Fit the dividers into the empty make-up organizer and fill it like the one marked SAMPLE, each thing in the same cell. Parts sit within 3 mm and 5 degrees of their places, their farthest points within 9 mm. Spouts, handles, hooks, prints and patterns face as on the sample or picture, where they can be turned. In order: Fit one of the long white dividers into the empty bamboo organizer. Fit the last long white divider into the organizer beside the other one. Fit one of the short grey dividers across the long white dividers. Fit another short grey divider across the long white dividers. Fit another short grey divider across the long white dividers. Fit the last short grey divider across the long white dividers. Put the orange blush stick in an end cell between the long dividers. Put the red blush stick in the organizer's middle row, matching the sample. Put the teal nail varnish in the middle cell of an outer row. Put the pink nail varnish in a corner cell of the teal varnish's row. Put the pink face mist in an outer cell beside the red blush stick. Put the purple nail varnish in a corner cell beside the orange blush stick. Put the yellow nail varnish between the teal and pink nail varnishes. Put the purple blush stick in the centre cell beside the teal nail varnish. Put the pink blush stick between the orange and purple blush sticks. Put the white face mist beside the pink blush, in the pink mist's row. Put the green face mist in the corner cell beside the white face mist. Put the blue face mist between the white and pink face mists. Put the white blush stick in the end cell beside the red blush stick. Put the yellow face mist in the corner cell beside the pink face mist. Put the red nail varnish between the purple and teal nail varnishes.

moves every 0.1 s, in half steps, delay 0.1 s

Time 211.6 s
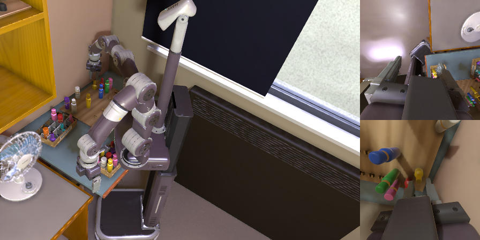C543 R424833659500600500400500503031e455730616 L468771419499600500432500573094e506669455

hold
R506506498
R508514497
R505522497
R503526498
R502524499
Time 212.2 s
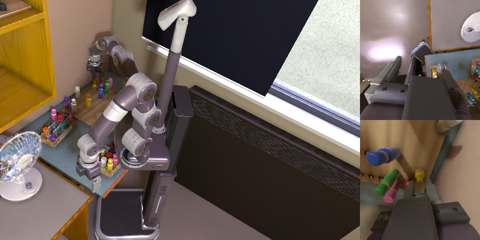C543 R425836659500600500400500503031e455733617 L468771419499600500432500573094e506669455

R502518499
hold
R501500497
R501498497500500500478
hold
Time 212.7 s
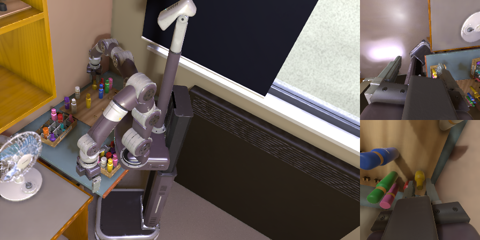C543 R425840659500600500400500503031e455736617 L468771419499600500432500573094e506669455

hold
hold
hold
hold
R502478499
R501454497
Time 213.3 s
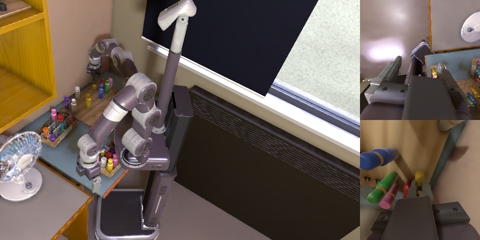C543 R425840659500600500400500503015e455736617 L468771419499600500432500573094e506669455

R501420494500502500500
R499398484500506500500
R495390458500518500500
R490400428500532500500
R484428399497544499500
